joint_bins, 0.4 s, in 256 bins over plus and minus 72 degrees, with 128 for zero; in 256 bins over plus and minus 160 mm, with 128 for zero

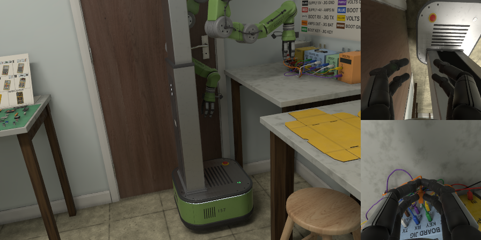R joints -19 -10 70 52 120 147 68, 487 -60 947, 0 0 -100, 32 95 -1, 0, tips 18 -3 146, 18 6 147, -18 10 146, -18 -11 145. L joints -9 -34 -11 99 159 81 -105, 55 192 600, -25 0 -97, 0 -100 0, 50, tips 18 33 146, 18 -33 146, -18 -33 146, -18 33 146. Torso joints 749. Base. Camera -407 -1714 1305, 14 93 -35, 98 -19 -10

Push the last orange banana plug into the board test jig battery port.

128 158 110 106 143 109 114 0 128 128 128 128 128 128 128 128 128 128 128 128 127 128 128 129 128 128 129 102 128 128 128 128 128 128 128 128 128 128 128 128 127 128 128 128
